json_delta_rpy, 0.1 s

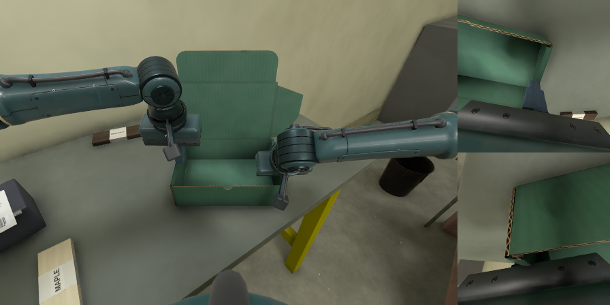R 501 -118 26, 55 -2 -83, -1 100 -4, 11. L 487 115 88, 22 2 -98, -1 100 2, 0. Base. Head 0 42. Camera 108 0 439, 75 0 -66, 0 -100 0

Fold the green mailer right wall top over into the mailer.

{"right": {"grip": 0.23}}
